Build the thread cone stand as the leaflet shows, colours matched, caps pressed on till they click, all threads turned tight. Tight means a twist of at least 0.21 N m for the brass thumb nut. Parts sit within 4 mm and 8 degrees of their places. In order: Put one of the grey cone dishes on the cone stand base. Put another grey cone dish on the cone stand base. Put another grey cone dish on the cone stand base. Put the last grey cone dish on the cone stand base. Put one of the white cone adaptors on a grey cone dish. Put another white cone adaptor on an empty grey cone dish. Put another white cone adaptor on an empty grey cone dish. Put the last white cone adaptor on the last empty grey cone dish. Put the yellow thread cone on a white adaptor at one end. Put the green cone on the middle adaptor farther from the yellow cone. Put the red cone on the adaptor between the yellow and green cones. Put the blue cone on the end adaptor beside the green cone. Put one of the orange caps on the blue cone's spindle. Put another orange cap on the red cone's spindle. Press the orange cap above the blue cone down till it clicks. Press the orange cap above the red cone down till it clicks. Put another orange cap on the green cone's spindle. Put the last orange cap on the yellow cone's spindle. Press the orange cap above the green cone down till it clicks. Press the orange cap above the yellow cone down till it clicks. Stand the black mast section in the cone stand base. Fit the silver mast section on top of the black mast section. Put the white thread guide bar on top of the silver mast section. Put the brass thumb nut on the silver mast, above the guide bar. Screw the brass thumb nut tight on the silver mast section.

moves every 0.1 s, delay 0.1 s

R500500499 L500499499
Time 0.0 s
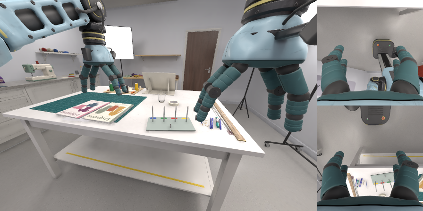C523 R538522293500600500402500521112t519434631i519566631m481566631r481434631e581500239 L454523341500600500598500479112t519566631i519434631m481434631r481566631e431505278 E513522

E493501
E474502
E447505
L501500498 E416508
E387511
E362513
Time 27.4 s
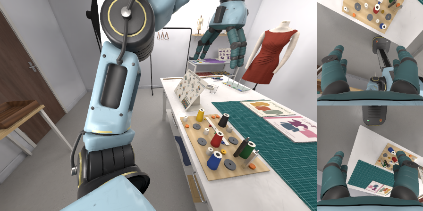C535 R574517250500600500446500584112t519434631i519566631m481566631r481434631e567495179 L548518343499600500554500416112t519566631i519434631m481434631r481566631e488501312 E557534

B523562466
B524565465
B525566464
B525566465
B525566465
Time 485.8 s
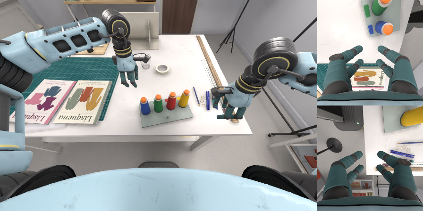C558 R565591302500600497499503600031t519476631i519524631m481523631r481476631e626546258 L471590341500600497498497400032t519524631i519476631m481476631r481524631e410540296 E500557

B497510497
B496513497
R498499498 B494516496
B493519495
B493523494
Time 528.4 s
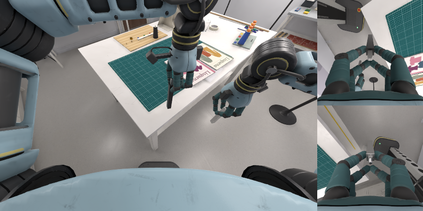C558 R563591302499600500520500402010t519487631i519514631m481506628r481494628e626543259 L517567312501600497480503598010t519513631i519487630m481494628r481505628e442517297 E500557

B498487506
B499490505
B499492503
B499495502
hold
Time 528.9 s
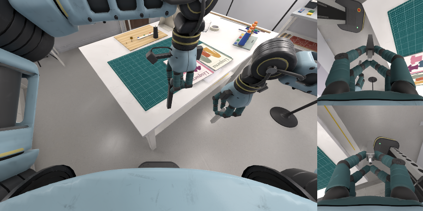C558 R563591302500600500520500402010t519487631i519514631m481506628r481494628e625543258 L517567312501600497480503598010t519513631i519487630m481494628r481505628e442517297 E500557

B500498501
B501496501
B502494502
B504491502
B505488503
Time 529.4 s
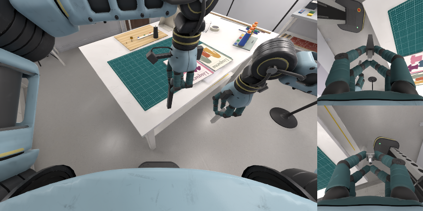C558 R564591302500600500520500402010t519487631i519514631m481506628r481494628e626543258 L518567312501600497480503598010t519513631i519487630m481494628r481505628e443517297 E500557

B505485504
B506482506
B508479506
B509477507
B509475507
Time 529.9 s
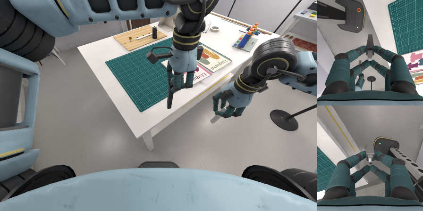C558 R564591302500600500520500402010t519487631i519514631m481506628r481494628e626543259 L518567312501600498480503598010t519513631i519487630m481494628r481505628e443517297 E500557

B510472508
B511469509
B512466510
B513464511
B514461511
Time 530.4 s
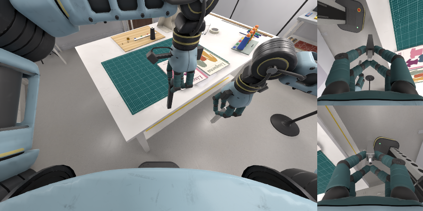C558 R564591302500600500520500402010t519487631i519514631m481506628r481494628e626543258 L518567312501600497480503598010t519513631i519487630m481494628r481505628e443517297 E500557

B515459512
B516457513
B517455513
B518453514
B518451514
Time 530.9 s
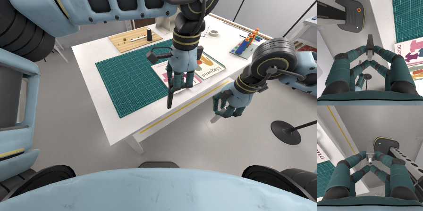C558 R564591302500600500520500402010t519487631i519514631m481506628r481494628e626543258 L518567312501600497480503598010t519513631i519487630m481494628r481505628e442517297 E500557

B519448515
B520446516
B521445516
B521444516
B522442517
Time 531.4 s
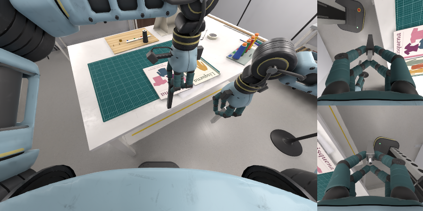C558 R564591302500600500520500402010t519487631i519514631m481506628r481494628e626543258 L517567312501600497480503598010t519513631i519487630m481494628r481505628e442517297 E500557

B522440518
B523439518
B523438518
B524437518
B524436519
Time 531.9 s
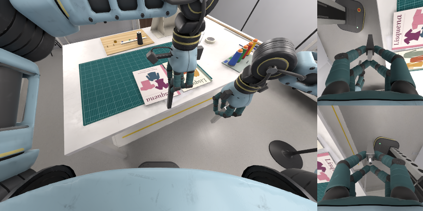C558 R564591302500600500520500402010t519487631i519514631m481506628r481494628e626543258 L517567312501600497480503598010t519513631i519487630m481494628r481505628e442517297 E500557

B524435519
B525434520
B525433520
B525432520
B525432519
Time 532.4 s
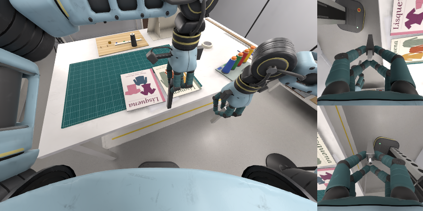C558 R564591302500600500520500402010t519487631i519514631m481506628r481494628e626543259 L517567312501600497480503598010t519513631i519487630m481494628r481505628e442517297 E500557

B526432520
B526432520
B526432520
B526432520
B526432520
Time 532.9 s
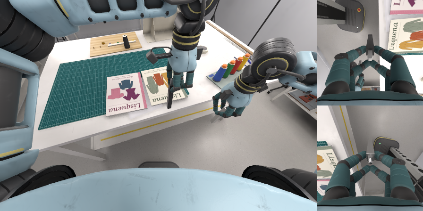C558 R563591302500600500520500402010t519487631i519514631m481506628r481494628e629543261 L517567312501600497480503598010t519513631i519487630m481494628r481505628e445517298 E500557

B525432520
B525432520
B525433520
B525434519
B525434519
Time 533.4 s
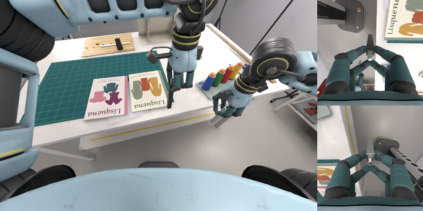C558 R563591302499600500520500402010t519487631i519514631m481506628r481494628e625543259 L517567312501600497480503598010t519513631i519487630m481494628r481505628e442517297 E500557

B524435519
B524436519
B523438518
B523439518
B522440518
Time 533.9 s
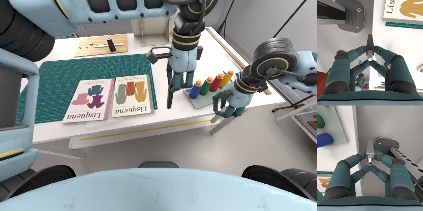C558 R563591302499600500520500402010t519487631i519514631m481506628r481494628e625543258 L517567312501600497480503598010t519513631i519487630m481494628r481505628e442517297 E500557

B522441517
B522442516
B521444516
B520446516
B519448516
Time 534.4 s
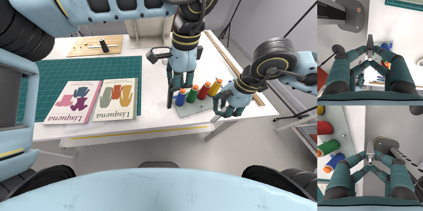C558 R563591302499600500520500402010t519487631i519514631m481506628r481494628e625543258 L517567312501600497480503598010t519513631i519487630m481494628r481505628e442517297 E500557

B519450515
B518452514
B517454513
B516456513
B515458512
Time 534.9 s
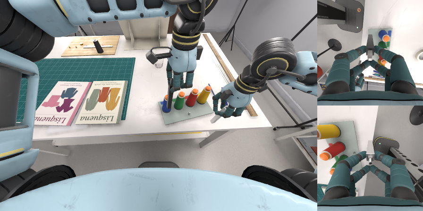C558 R563591302500600500520500402010t519487631i519514631m481506628r481494628e625543258 L517567312501600497480503598010t519513631i519487630m481494628r481505628e442517297 E500557

B515460511
B514463511
B513465511
B511468510
B511470508
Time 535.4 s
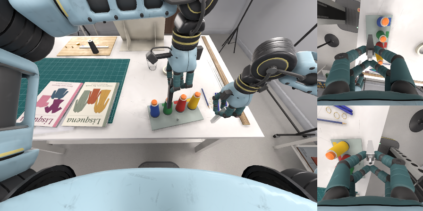C558 R563591302499600500520500402010t519487631i519514631m481506628r481494628e625543258 L517567312501600497480503598010t519513631i519487630m481494628r481505628e442517297 E500557

B510473507
B509476507
B507479507
B507481506
B506484505
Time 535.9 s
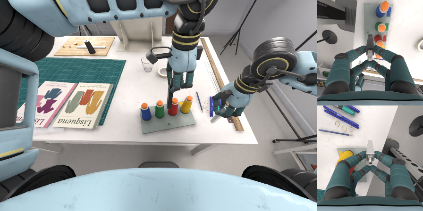C558 R563591302499600500520500402010t519487631i519514631m481506628r481494628e625543258 L517567312501600497480503598010t519513631i519487630m481494628r481505628e441517297 E500557

B505487504
B503489503
B503492502
B502495501
hold
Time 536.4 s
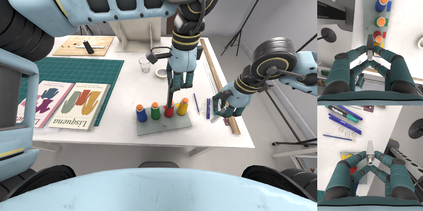C558 R563591302499600500520500402010t519487631i519514631m481506628r481494628e625543258 L517567312501600497480503598010t519513631i519487630m481494628r481505628e442517297 E500557

hold
hold
hold
hold
L498509496
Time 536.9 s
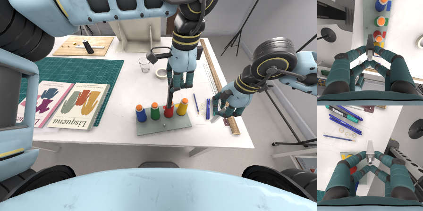C558 R563591302500600500520500402010t519487631i519514631m481506628r481494628e626543258 L517567312501600497480503598010t519513631i519487630m481494628r481505628e442517297 E500557

L496521492500501500500
L493536487501502500500
L492547484
L492554482501503500500
L493554483
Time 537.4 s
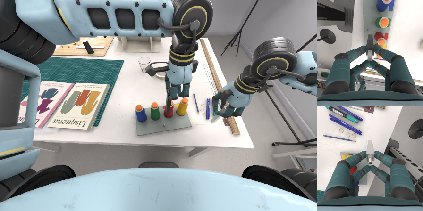C558 R563591302500600500520500402010t519487631i519514631m481506628r481494628e626543258 L516577309501600498481502598010t519513631i519487630m481494628r481505628e440520298 E500557

L494546487501502500500
L496535492
L497520496
L499509498
hold
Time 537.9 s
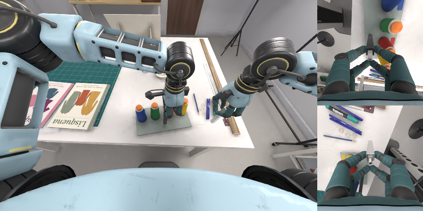C558 R564591302500600500520500402010t519487631i519514631m481506628r481494628e626543258 L514595305500600499484501599010t519513631i519487630m481494628r481505628e439526301 E500557

hold
hold
L499504498500499500500
L499509498500499501500
L499513498500499501500
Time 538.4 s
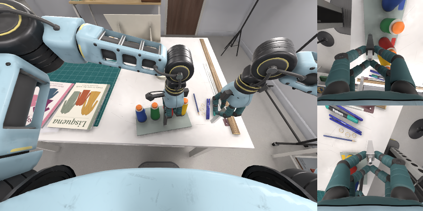C558 R564591302500600500520500402010t519487631i519514631m481506628r481494628e626543258 L514597304500600499483501599010t519513631i519487630m481494628r481505628e439526301 E500557

L499514499
L499516499
L499517499
L499513498
hold
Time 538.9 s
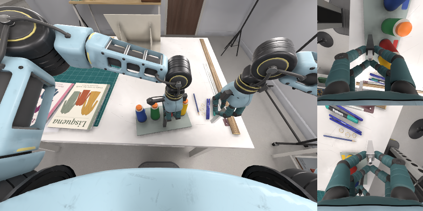C558 R563591302500600500520500402010t519487631i519514631m481506628r481494628e626543258 L514604304499600499482501598010t519513631i519487630m481494628r481505628e440529302 E500557

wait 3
Lt500493498i500512495m500507497r500494497
Lt500501500i500501500m500499500r500499500
Lt500502500i500498500m500498500r500502500
Lt500504500i500496500m500496500r500504500
Lt500506500i500493500m500492501r500509501
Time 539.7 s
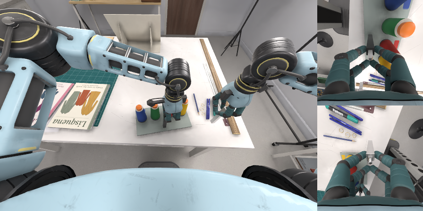C558 R563591302500600500520500402010t519487631i519514631m481506628r481494628e626543258 L514605304499600499482501598014t519515631i519485631m481492628r481506628e441530302 E500557

Lm500490502r500511502
Li500497500m500491502r500510502
Li500499500m500493502r500507502
hold
hold
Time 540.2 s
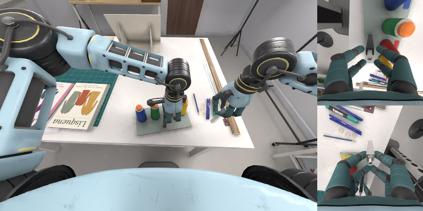C558 R563591302500600500520500402010t519487631i519514631m481506628r481494628e626543258 L514605304499600499482501598025t519521631i519479631m481482630r481518630e441530302 E500557

Lt500503500i500496500m500495501r500505501
hold
Lt500503500m500496500
Lr500502500
hold
hold
